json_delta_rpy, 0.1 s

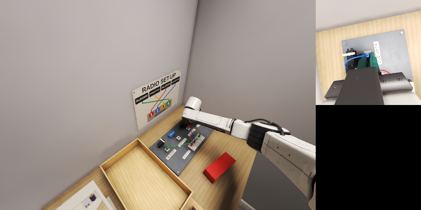R 745 -493 45, 1 -49 -87, -100 -3 0, 13. Base. Head -45 38. Camera 504 134 654, 56 -55 -61, -70 -71 0

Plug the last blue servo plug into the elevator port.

{"arm": {"grip": 0.20}}
